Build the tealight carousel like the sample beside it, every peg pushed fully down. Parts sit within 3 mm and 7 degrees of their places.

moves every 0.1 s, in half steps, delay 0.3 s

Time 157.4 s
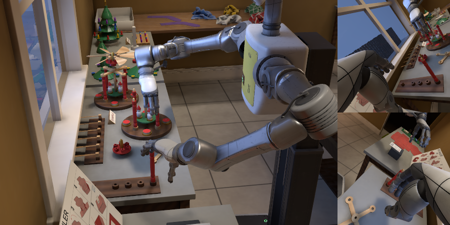C527 R484686626502600501517500401030t515527635i526574635m506573635r489544571e514653730 L493682524472591531560542432103t509510633i525388635m506387635r489387631e590602462

R500512390498468502500
R501514392498468502500
R499520394498468502500
R499526402498472502500
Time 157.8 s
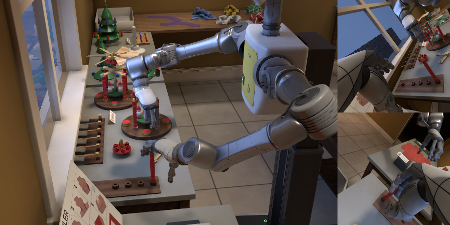C527 R483688602501600500539500408030t515527635i526574635m506573635r489544571e501655707 L493682524472591531560542432103t509510633i525388635m506387635r489387631e590602462

R501532428498480502500
R501534458498490502500
R501522486
hold
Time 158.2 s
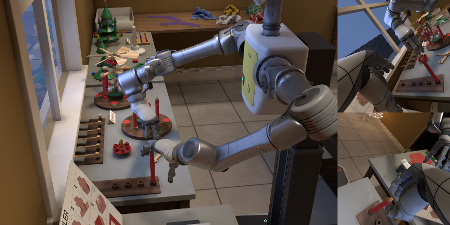C527 R483693581501600501558500419030t515527635i526574635m506573635r489544571e495655683 L493682524472591531560542432103t509510633i525388635m506387635r489387631e590602462

R502498504
hold
hold
hold
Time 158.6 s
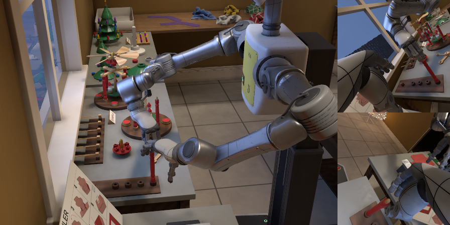C527 R483697577500600500560500420030t515527635i526574635m506573635r489544571e495656676 L493682524472591531560542432103t509510633i525388635m506387635r489387631e590602462

hold
hold
R502498504
hold
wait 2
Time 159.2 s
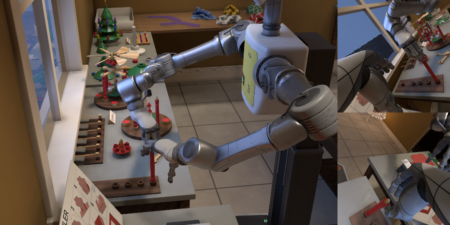C527 R483697577500600500560500420030t515527635i526574635m506573635r489544571e495656676 L493682524472591531560542432103t509510633i525388635m506387635r489387631e590602462

R502514502
R504532502
R504548502
R504552502
R502548502
R502542504
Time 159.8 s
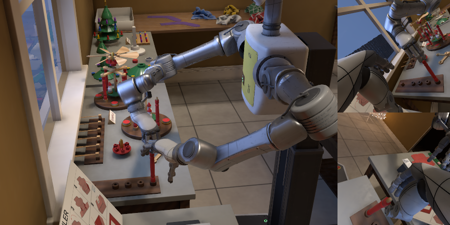C527 R483700577500600500560500420030t515527635i526574635m506573635r489544571e496658676 L493682524472591531560542432103t509510633i525388635m506387635r489387631e590602462

R502534504
R502524502
R502512502
hold
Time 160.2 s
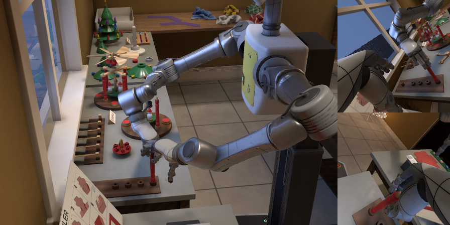C527 R483710577500600500560500420030t515527635i526574635m506573635r489544571e498663676 L493682524472591531560542432103t509510633i525388635m506387635r489387631e590602462

hold
R502498502
Rt501503500i500498500m500499500
Rt501506500i500495500m500495500
Rt501506500i500495500
Rt501506500i500495500m500495500
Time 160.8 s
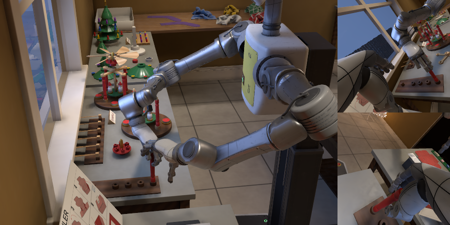C527 R483714577500600500560500420030t515527635i526574635m506573635r489544571e499665676 L493682524472591531560542432103t509510633i525388635m506387635r489387631e590602462

Rt501505500i500495500m500495500
Rt501505500i500495500m500495500
Rt501505500i500494500m500495500
Rt500500499i500499500m500495500
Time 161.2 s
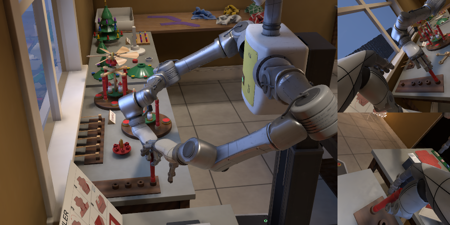C527 R483714577500600500560500420018t516534635i526568636m506568635r489544571e499665676 L493682524472591531560542432103t509510633i525388635m506387635r489387631e590602462

Rt501505498i499498499m500499499
Rt501510497i499496498m500498498r500500498
R502496502t501511497r500500497
R502488502t501509498r500500497
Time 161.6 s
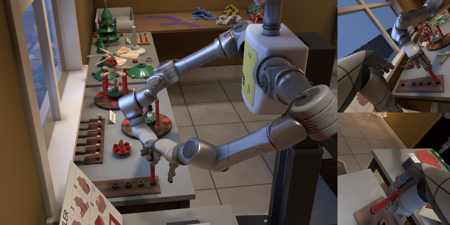C527 R483714577500600500560500420012t516536635i526564636m506563636r489544571e499665676 L493682524472591531560542432103t509510633i525388635m506387635r489387631e590602462

R502478502t501508498i499495499m500497499r500500497
R502474502t501508498r500500497
R502476502t501508497i499494498r500500497
R502484502t501509498r500500497
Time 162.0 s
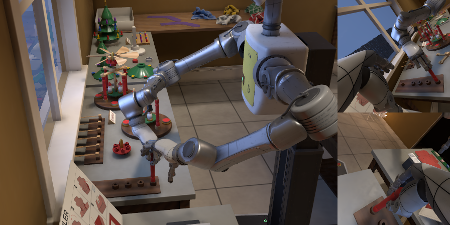C527 R483713577500600500560500420010t516538634i526565636m506564635r489544568e499665676 L493682524472591531560542432103t509510633i525388635m506387635r489387631e590602462

Rt501509497m500496498r500501497
Rt501509497r500501497
Rt501509497
Rt501510497r500501498
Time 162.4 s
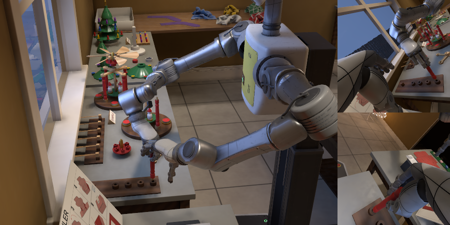C527 R483709577500600500560500420010t516538634i526565636m506564635r489544564e498663676 L493682524472591531560542432103t509510633i525388635m506387635r489387631e590602462

Rt501510497
R504496506t501510497i498494498r500502499
R515490519t501510497
R531486538t501511497
R544484563500504498500t501511497i499493498
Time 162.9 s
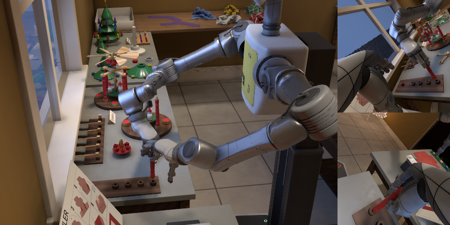C527 R483709577500600500560500420010t516538634i526564636m506564635r489545561e498663676 L493682524472591531560542432103t509510633i525388635m506387635r489387631e590602462

R554484582500506498500t501511497e516506589
R555486594500506498500t501511497
R555488598500508498500t501511497m500496499
R549488601500508498500t500511497
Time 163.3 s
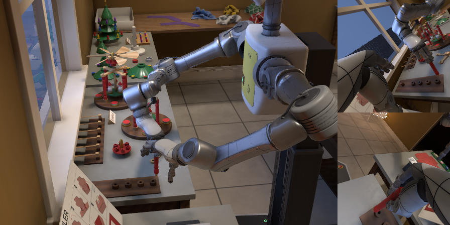C527 R488707584500600500559500420010t516538634i526565636m506563635r489547560e499664685 L493682524472591532560542432103t509510633i525388635m506387635r489387631e590602462

R543488603500508498500t500511497m500495498
R536488608502508498500t500511497
R532490610502508498500t500511497
R526490610500508498500t500511497
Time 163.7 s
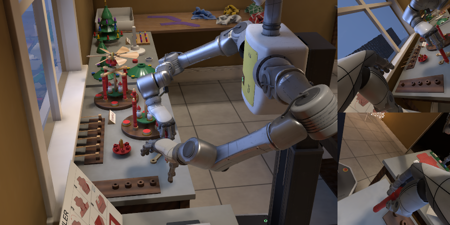C527 R498704603500600499555499416010t517538634i526565636m507564635r489547560e505665706 L493682524472591532560542432103t509510633i525388635m506387635r489387631e590602462

R520490611500508498500t500511496
R514490611502508498500t500511496
R508490614502508498500t500511496
R502490612502508498500t500511497
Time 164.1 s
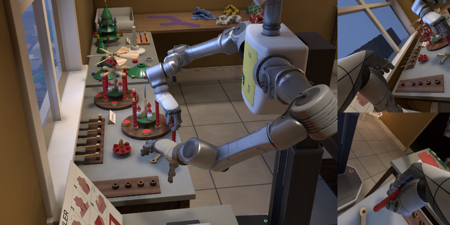C527 R504702625500600499550499413010t516538635i526565636m507563635r489547560e516662728 L493682524472591532560542432103t509510633i525388635m506387635r489387631e590603462

R496492613500508498500t500511497m500496498
R490492613500508498500t500511497
R484494613500508500500t500511497
R478494610502508500500t500511497
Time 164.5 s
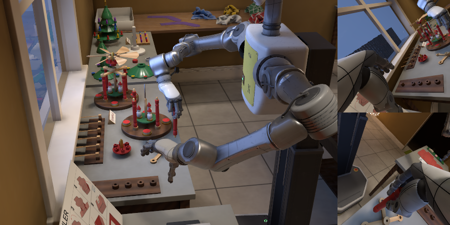C527 R506700647501600499545499411010t516538634i526565636m507563635r489547560e531653747 L493682524472591532560542432103t509510633i525388635m506387635r489387631e590603462

R473496608502508500500t500511497
R467498607502510498500t500511496
R463500605502510498500t500511496
R457502601502508500500t500511496
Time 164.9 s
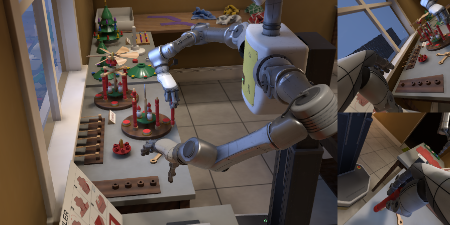C527 R503699670501600498540498408010t516538634i526565636m507563635r489547560e545642759 L493682524472591531560542432103t509510633i525388635m506387635r489387631e590603462

R453506599502508500500t500511497
R448512594500506500500t500511497
R450518584500506500500t500511497
R458522561502504500500t500511497
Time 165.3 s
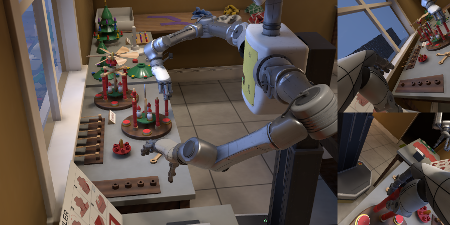C527 R495699691502600498534498406010t516538634i526565636m507563635r489547560e552636763 L493682524472591531560542432103t509510633i525388635m506387635r489387631e590603462

R472522536t500511497
R485516517t500511497
Rt500511497
Rt500511497 L506498500
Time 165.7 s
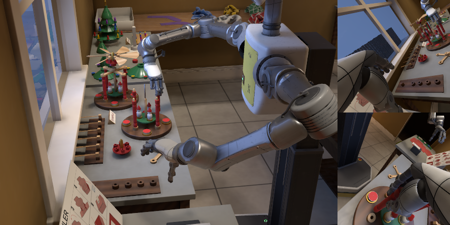C527 R485703708503600498530497405010t516538634i526564636m507563635r489547560e552637763 L493682524472591531560542432103t509510633i525388635m506387635r489387631e590603462

Rt500511497
Rt500511496
Rt500511496
Rt500511496
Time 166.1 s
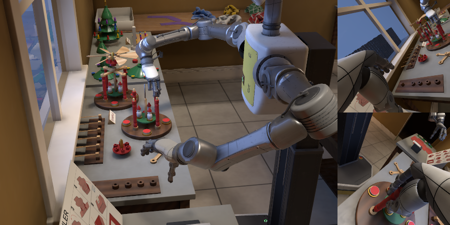C527 R483705710502600498530498405010t516538635i526565636m507563635r489547560e551639762 L493682524472591531560542432103t509510633i525388635m506387635r489387631e590603462

Rt500511497
Rt500511497
R502498498t500511497
Rt500511497e494496498
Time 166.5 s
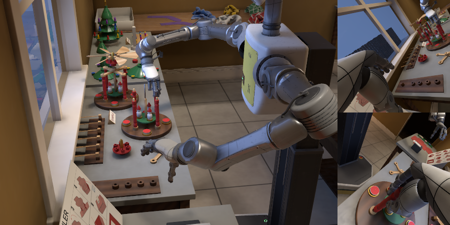C527 R483705710502600499530498404010t516538634i526565636m507563635r489547560e551639762 L493682524472591531560542432103t509510633i525388635m506387635r489387631e590603462

Rt500511497
Rt500511497
Rt500511497
R504500500t500511497
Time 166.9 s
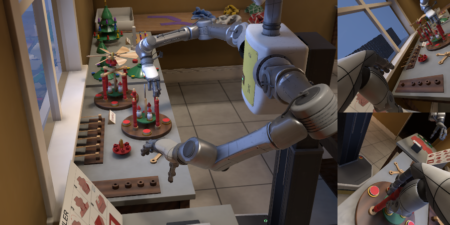C527 R483705710502600499530498404010t516538634i526565636m507563635r489547560e550638762 L493682524472591531560542432103t509510633i525388635m506387635r489387631e590603462

R504504500502500500500t500511497
R504506498t500511497
R504508498t500511496
R504508500t500511496
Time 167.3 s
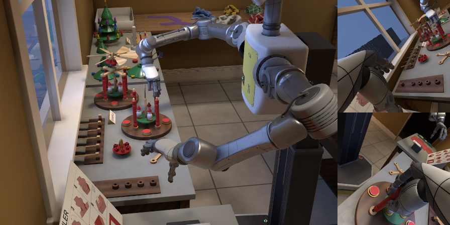C527 R483705710502600499530498404010t516538635i526565636m507563635r489547560e550638762 L493682524472591531560542432103t509510633i525388635m506387635r489387631e590602462

Rt500511496
R502502500t500511497
R502500500t500511497
Rt500511497
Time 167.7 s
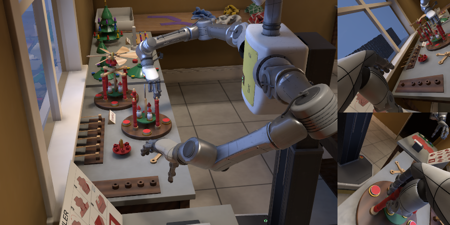C527 R483707710503600500530499404010t516538634i526565636m507563635r489547560e550639762 L493682524472591531560542432103t509510633i525388635m506387635r489387631e590602462

Rt500511497
Rt500511497
R502502500t500511497
R502508500t500511497
R502512500t500511497m500496499
R502512502t500511497
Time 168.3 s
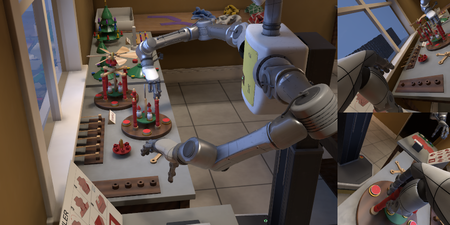C527 R483707710502600500530499404010t516538634i526565636m507563635r489547560e550639762 L493682524472591531560542432103t509510633i525388635m506387635r489387631e590602462

R502508502t500511496
R502504500t500511496
Rt500511496
Rt500511497
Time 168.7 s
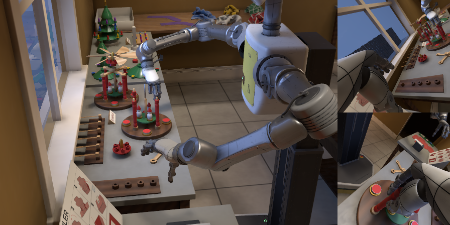C527 R483710710503600500530499405010t516538635i526565636m507564635r489547560e550640762 L493682524472591531560542432103t509510633i525388635m506387635r489387631e590602462

Rt500511497
Rt500511497
Rt500511496
Rt500505498i499496499m500498499
Rt500499500i500499500m500499500
R502498500i500501500m500501500
hold
R502494502t500500499i500502500m500502500
R502488502t500499500m500502500
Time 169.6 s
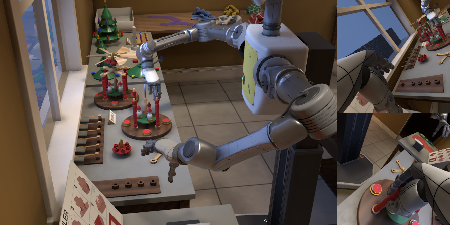C527 R483710710502600500530499404012t516536634i526565636m507563635r489547560e550641762 L493682524472591531560542432103t509510633i525388635m506387635r489387631e590603462

R502474500t499495500i500505500m500506500
R502458500t499492500i499507499m500508500r500498505
R502440500t498490500i499509500m500510500r500497507
R502422500t499491500i500508500m500509500r500497507
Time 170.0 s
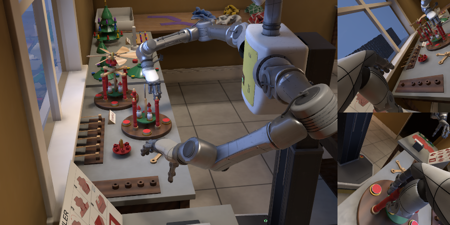C527 R483709710502600500530499404015t516535634i526567636m507566635r489547560e550640762 L493682524472591531560542432103t509510633i525388635m506387635r489387631e590603462

R513422483i500505500m500505500r500499506
R533440454
R549472428e506480504
R550502412r500500501e502498502
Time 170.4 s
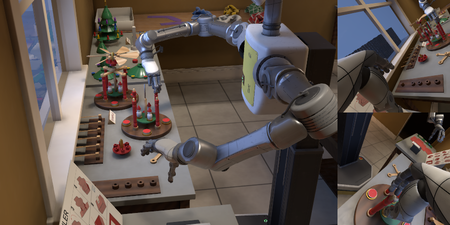C527 R483696710502600500529499404037t514524634i526577636m507578635r489543568e551635763 L493682524472591531560542432103t509510633i525388635m506387635r489387631e590602462

R546524405
R539540401
R529546404
R521552404498502502500
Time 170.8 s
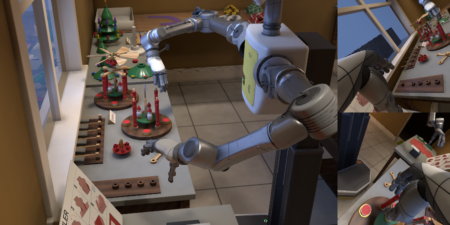C527 R492692695502600500530500404039t514523634i526578635m507578635r489544571e553630764 L494682524472591531560542432103t509510633i525388635m506387635r489387631e590603462

R515554405
R509556405
R503558406
R496560406
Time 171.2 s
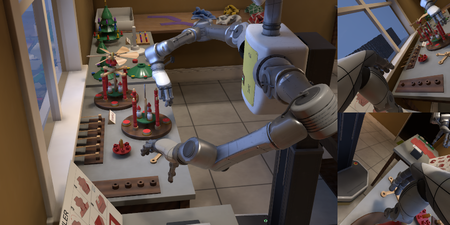C527 R497702675502600500529500404039t514523634i526579635m507578635r489544571e547640760 L493682524472591531560542432103t509510633i525388635m506387635r489387631e590603462

R490560408500500504500
R484562409
R480562415
R475564422
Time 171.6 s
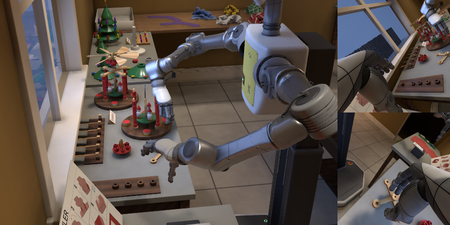C527 R497714656502600500529500404039t514523634i526579635m507578635r489544571e538655751 L493682524472591531560542432103t509510633i525388635m506387635r489387631e590602462

R478562439
R483554463
R491538485
hold
